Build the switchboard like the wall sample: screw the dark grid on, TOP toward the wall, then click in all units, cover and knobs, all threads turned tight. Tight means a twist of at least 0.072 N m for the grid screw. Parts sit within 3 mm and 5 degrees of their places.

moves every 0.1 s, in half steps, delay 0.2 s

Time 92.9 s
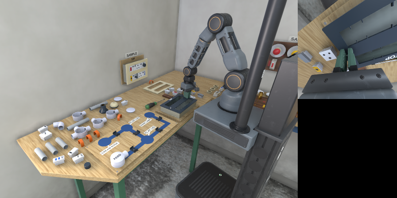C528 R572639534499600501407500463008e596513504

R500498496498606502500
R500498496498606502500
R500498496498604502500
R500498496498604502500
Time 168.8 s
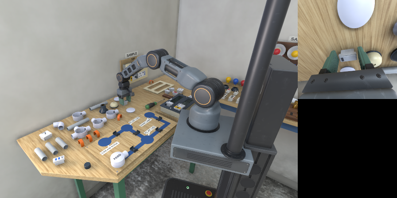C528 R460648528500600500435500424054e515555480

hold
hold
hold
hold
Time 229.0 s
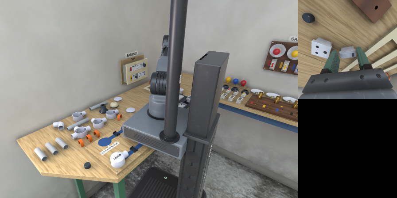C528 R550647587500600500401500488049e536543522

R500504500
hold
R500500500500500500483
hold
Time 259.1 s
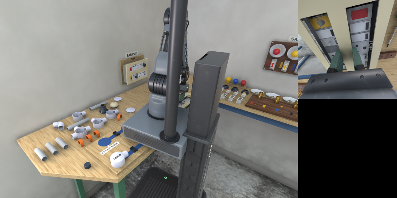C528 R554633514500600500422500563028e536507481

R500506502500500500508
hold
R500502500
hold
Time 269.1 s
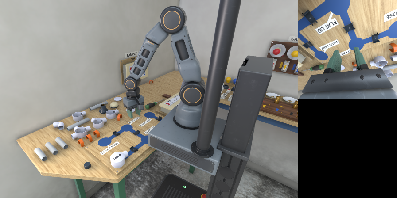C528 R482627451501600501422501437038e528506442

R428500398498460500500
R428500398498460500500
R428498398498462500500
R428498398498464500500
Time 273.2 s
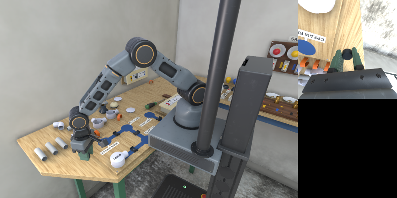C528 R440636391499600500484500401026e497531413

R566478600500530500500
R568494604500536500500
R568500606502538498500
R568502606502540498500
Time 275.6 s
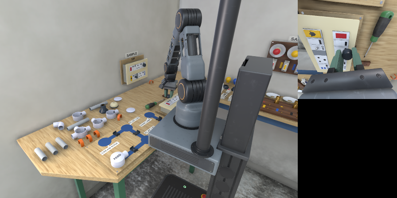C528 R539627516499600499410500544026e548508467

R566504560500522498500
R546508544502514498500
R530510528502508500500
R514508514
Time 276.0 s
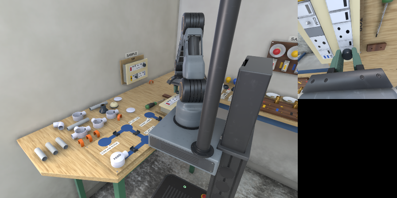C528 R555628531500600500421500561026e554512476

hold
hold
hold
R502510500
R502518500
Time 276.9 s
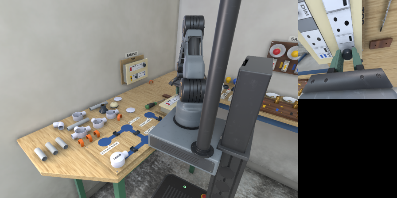C528 R558633533500600500422500563026e556516481

hold
hold
R500510500
R500520500
R500522500
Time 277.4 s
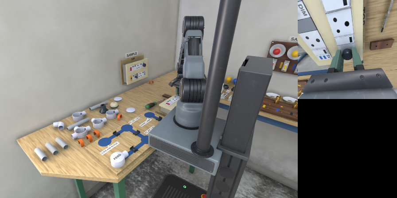C528 R558634533500600500422500563026e556516482

R500522500
R500528500
R500532500498500500500
hold
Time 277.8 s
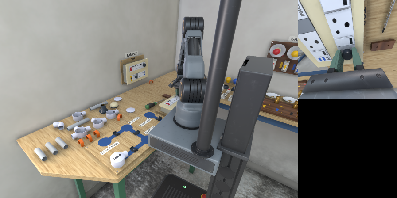C528 R558635533500600501422500563026e556517483

R500528500
R500516500
R500506500498500500511
R500500500
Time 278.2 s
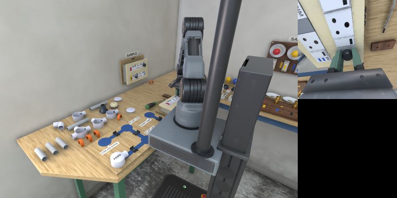C528 R558636533500600501422500563026e556517483

R500496500
R500494500
hold
hold
hold
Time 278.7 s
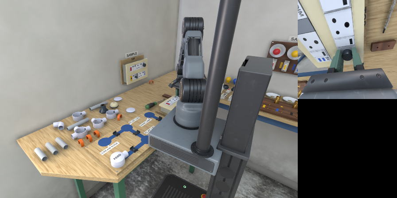C528 R558636533500600500422500563026e556517483

hold
hold
R500486502
R504472510500500500489
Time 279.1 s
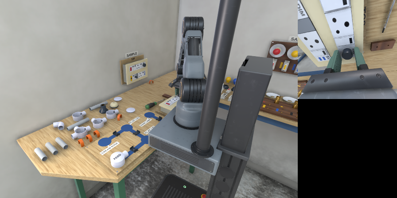C528 R558635533500600500422500563037e556516483

R510476534500506500500
R518488562500512500500
R524496584500520500500
R528500594500526500500
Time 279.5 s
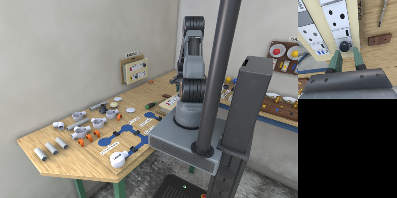C528 R560630538500600500424500565028e557516482

R530510598500528500500
R528524592500524500500
R518542564502514500500
R510552534
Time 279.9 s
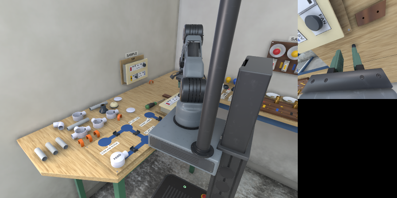C528 R567632562500600499440501580026e561529496

R504548512
R500536504
R500518500
hold
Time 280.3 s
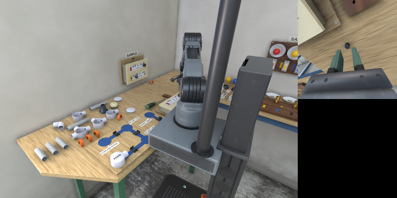C528 R568642566500600500441500581026e562536501

hold
hold
R498506500
R498510500
R500520500
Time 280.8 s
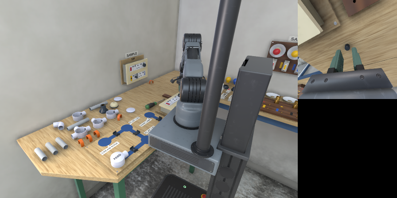C528 R568643566500600500441500581026e562538502

R500526500
R500528500
R500524500
R500516500
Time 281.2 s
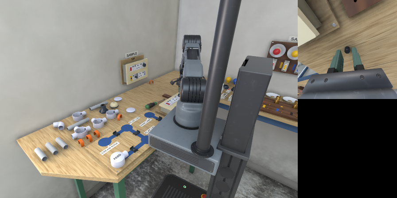C528 R568648566500600500441500581026e562541504

R500510500
hold
R500502500
R500500500500500500481
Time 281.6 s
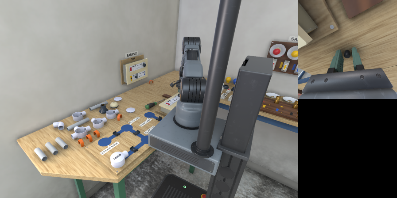C528 R568651566500600500441500581026e562543505

hold
R500500500
hold
hold
hold
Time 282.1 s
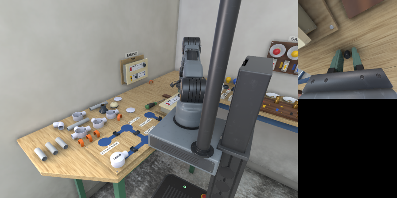C528 R568651566500600500441500581017e562543505

hold
hold
R500482500
R500460498
R498436494
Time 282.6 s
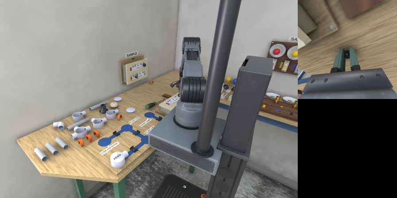C528 R568651566500600500441500581016e562542504

R496422484
R492420452498498500500
R486430418498496500500
R482454394500490500500
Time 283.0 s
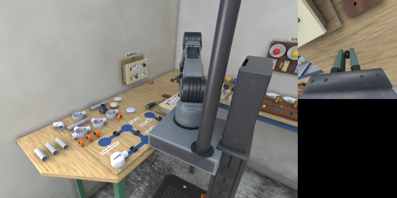C528 R568636563500600500441500581016e561530496

R480478382500486500500
R478494376498482500500
R478500376498482500500
R480502376498482500500
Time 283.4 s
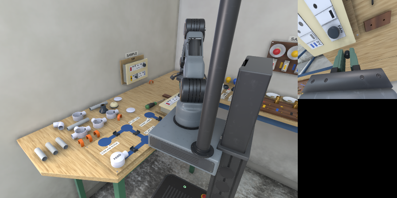C528 R564627540500600501435499576016e558514479

R480502378498482500500
R482502394498484500500
R484504414498488500500
R490510440
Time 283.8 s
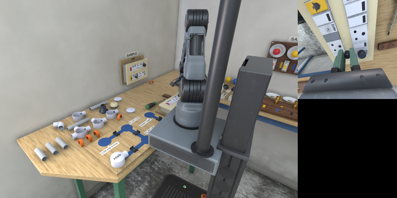C528 R559627513500600500425500566016e556506464

R494514464500498500500
R496510484
hold
R500500500
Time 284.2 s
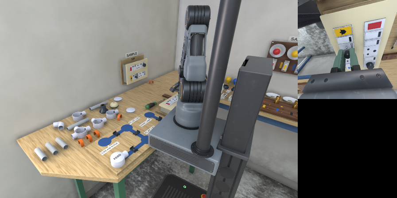C528 R557629501500600500422500563016e555505460

hold
hold
R500508500
R500516500
R500518500
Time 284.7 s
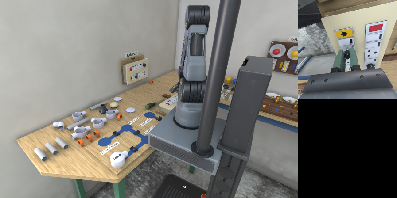C528 R557630501500600500422500563016e555505461

R500514500
R500508500
hold
hold
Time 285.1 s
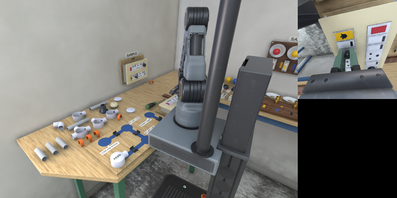C528 R557633501500600500422500563016e556506465

hold
R500510500
R500518500
R500520502
R500524500
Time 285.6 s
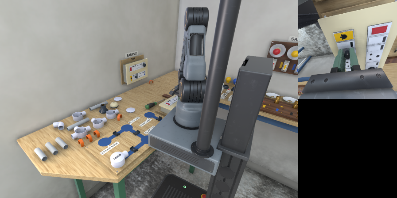C528 R557634501500600500422500563016e556507466

R500528502
R500532502
R500530500
R500524500
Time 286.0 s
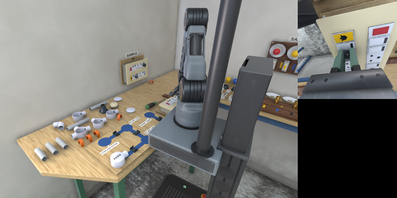C528 R557636501500600500422500563016e556508468

R500514500
R500504500500500500511
R500496500
R500492500
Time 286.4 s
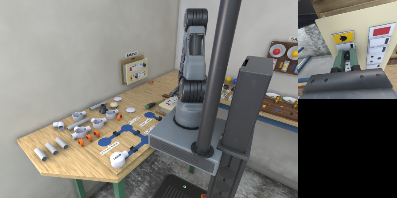C528 R557636501500600500422500563016e556508468

hold
R500492500
hold
hold
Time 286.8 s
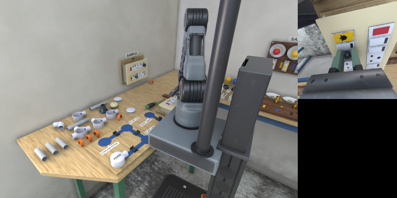C528 R557635501500600500422500563027e556507466

hold
hold
R500484500
R500466500
R498450500
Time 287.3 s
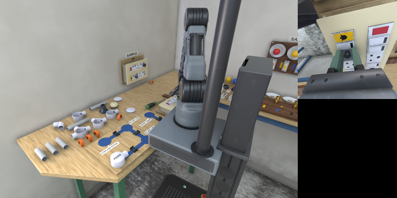C528 R557635501500600500422500563027e556507466

R492436500500500500540
R472426498498500500540
R450424498498500500540
R428442498500500500540
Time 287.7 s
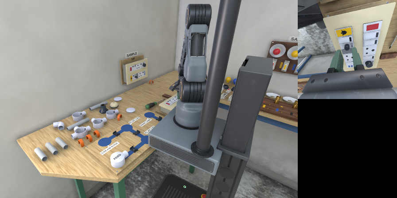C528 R555622501500600500422500563027e555502449

R410466496500500500535
R400484496
R400496498
R412502496
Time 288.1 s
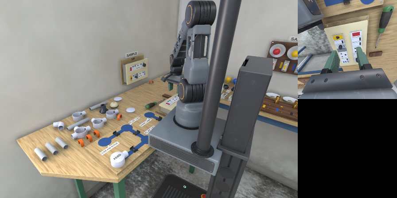C528 R538611500501600500422501563057e553501442

R428502496
R448500498
R464502500
R480502500500500502500
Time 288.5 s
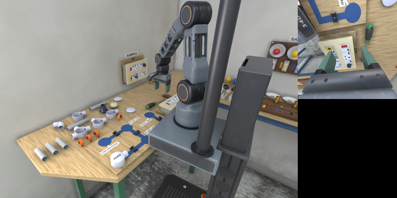C528 R522610500501600500422501563070e550502445

hold
hold
hold
R500500500500500500524
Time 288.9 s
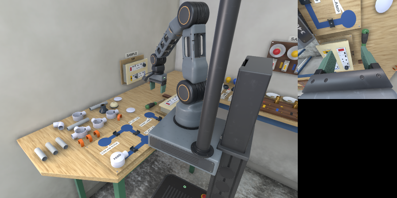C528 R517610500500600500422500563070e548502447

hold
hold
hold
hold
hold
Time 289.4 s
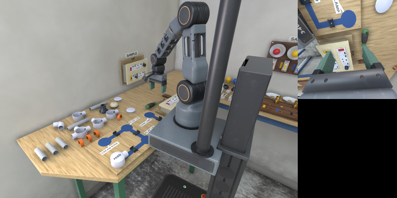C528 R517610500500600500422500563081e548502447

hold
hold
hold
hold
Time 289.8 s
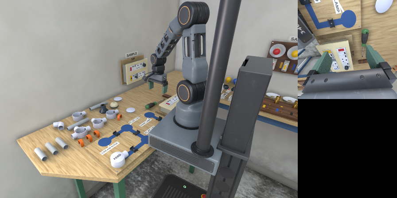C528 R517610500500600500422500563094e548502447

hold
hold
hold
hold
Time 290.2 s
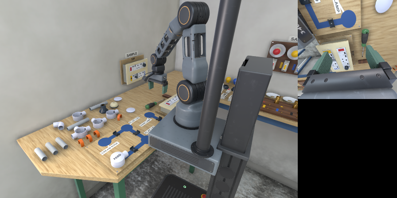C528 R517610500500600500422500563094e548502447

hold
hold
hold
hold
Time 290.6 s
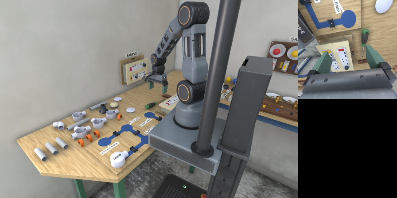C528 R517610500500600500422500563094e548502447

done
